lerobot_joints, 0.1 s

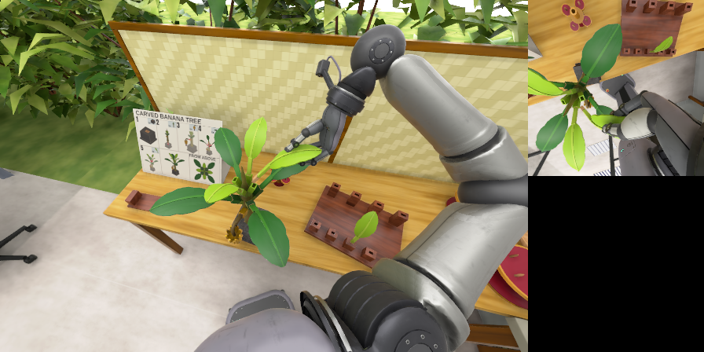R joints 124 74 89 110 -42 -102 152, 364 -159 484, 5 90 -44, -27 -41 -87, 3, tips 12 29 106, 17 44 106, 4 46 105, -10 46 102. Torso joints 839. Base. Camera 123 -24 745, 59 -18 -79, -29 -96 0
{"j1.pos": 124.0, "j2.pos": 74.1, "j3.pos": 89.4, "j4.pos": 109.7, "j5.pos": -42.3, "j6.pos": -101.6, "j7.pos": 151.8, "grip.pos": 4, "thumb_x.pos": 12.4, "thumb_y.pos": 29.3, "thumb_z.pos": 105.6, "index_x.pos": 17.5, "index_y.pos": 44.5, "index_z.pos": 106.1, "middle_x.pos": 4.0, "middle_y.pos": 46.3, "middle_z.pos": 105.4, "ring_x.pos": -10.4, "ring_y.pos": 46.1, "ring_z.pos": 102.0, "t1.pos": 838.5, "forward.pos": 0.0, "left.pos": 0.0, "turn_left.pos": 0.0}

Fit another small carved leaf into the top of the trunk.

{"j1.pos": 127.4, "j2.pos": 70.9, "j3.pos": 88.6, "j4.pos": 112.4, "j5.pos": -44.3, "j6.pos": -102.4, "j7.pos": 165.8, "grip.pos": 0, "thumb_x.pos": 12.4, "thumb_y.pos": 35.6, "thumb_z.pos": 103.9, "index_x.pos": 17.6, "index_y.pos": 41.7, "index_z.pos": 105.3, "middle_x.pos": 4.0, "middle_y.pos": 46.2, "middle_z.pos": 105.3, "ring_x.pos": -10.3, "ring_y.pos": 45.2, "ring_z.pos": 101.6, "t1.pos": 838.5, "forward.pos": 0.1, "left.pos": -0.3, "turn_left.pos": 0.0}
